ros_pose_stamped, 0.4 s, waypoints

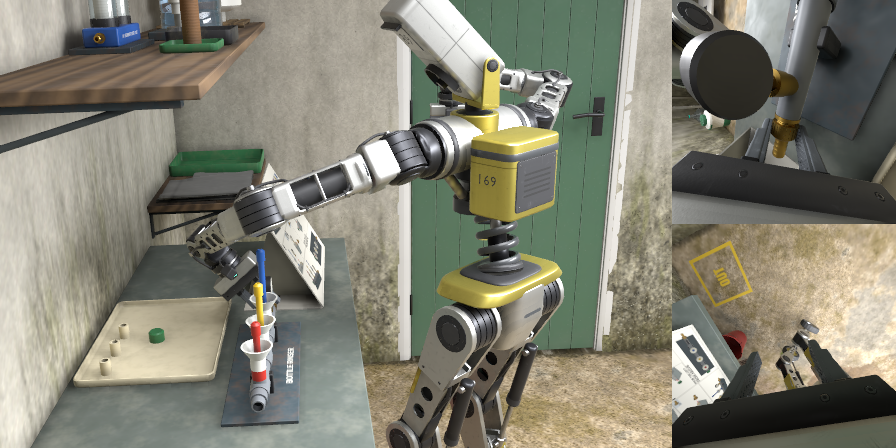R 327 -261 1088, 0 0 -100, -72 -69 0, 66. L 325 370 828, -44 -48 -75, 48 58 -66, 32. Base. Camera -946 1242 1529, 72 -62 -32, -66 -75 -3
right_pose: {position: {x: 0.3267, y: -0.2608, z: 1.0877}, orientation: {x: -0.920, y: 0.393, z: 0.001, w: 0.002}}
right_gripper: {position: 0.0659}
left_pose: {position: {x: 0.3253, y: 0.3702, z: 0.8284}, orientation: {x: -0.323, y: -0.879, z: 0.325, w: 0.134}}
left_gripper: {position: 0.0324}
base: {forward: 0.0000, left: 0.0000, turn_left: 0.000}

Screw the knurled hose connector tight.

right_pose: {position: {x: 0.3267, y: -0.2605, z: 1.0876}, orientation: {x: -0.920, y: 0.393, z: 0.002, w: 0.001}}
left_pose: {position: {x: 0.3262, y: 0.3717, z: 0.8275}, orientation: {x: -0.312, y: -0.843, z: 0.407, w: 0.161}}
left_gripper: {position: 0.0000}
